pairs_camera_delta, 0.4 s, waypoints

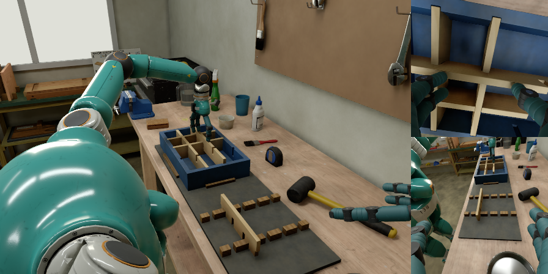R 276 112 530, -48 11 87, 86 -13 49, 126, tips 0 -75 146, 12 74 147, -12 74 147. L -14 -15 1252, 1 90 44, 48 38 -79, 85, tips 0 52 145, 12 -50 147, -12 -50 146. Base. Camera 637, -1 -90 -43

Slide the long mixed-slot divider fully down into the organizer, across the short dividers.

R: position x=+0 y=+0 z=+0 | L: position x=+0 y=+9 z=+4 rotation rx=-0.1 ry=+0.0 rz=+0.0 grip=+1 thumb thumb_x=+0 thumb_y=-1 thumb_z=+0 index index_x=+0 index_y=+0 index_z=+0 middle middle_x=+0 middle_y=+0 middle_z=+0
